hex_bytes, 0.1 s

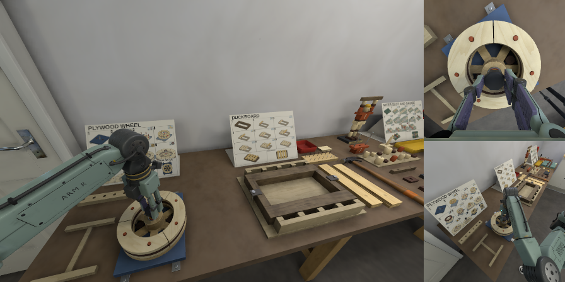R -204 425 301, 0 100 -1, 95 0 -32, 39. Base. Camera 535, 0 49 87, 100 0 0

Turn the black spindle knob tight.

8008008007FF8018088FA800800800
